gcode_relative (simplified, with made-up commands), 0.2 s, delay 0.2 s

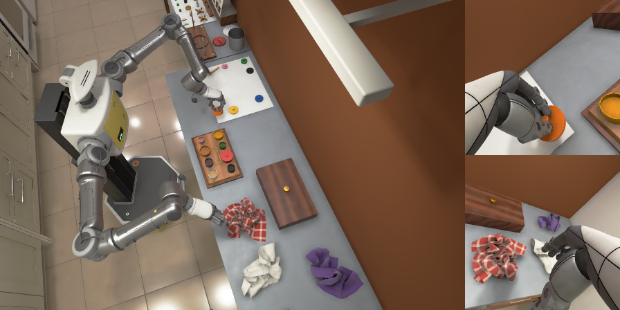R 576 -457 1116, 0 0 -100, 97 -26 0, 104, tips 9 -10 133, 25 112 135, 7 113 135, -11 113 131. L 584 175 964, 1 -9 -100, -99 -15 1, 6, tips 17 -42 134, 25 -64 135, 6 -63 135, -11 -47 60. Base. Camera 723 -833 2366, -3 46 -89, 100 1 -3

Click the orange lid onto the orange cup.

T2 G91 G1 X-13.1 Y-45.5 Z0.2 A-0.9 B-0.2 C-2.0 S0.0
T2 M100 (thumb) -1.0 0.0 -0.4
